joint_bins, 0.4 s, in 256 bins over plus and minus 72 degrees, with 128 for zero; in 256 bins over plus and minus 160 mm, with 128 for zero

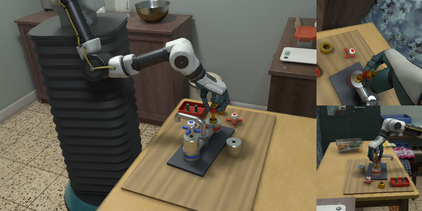R joints 15 14 93 18 -71 -7, 522 -301 119, -1 -1 -100, 99 13 -1, 19, tips 15 29 125, 23 62 125, 6 63 126, -10 43 56, -22 42 51. Torso joints 410. Base. Camera 512 -1253 682, -16 85 -50, 99 15 -7

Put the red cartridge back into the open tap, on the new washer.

128 128 127 129 129 127 11 128 128 128 128 128 128 128 128 128 128 128 128 128 128 128 128 128 128 128
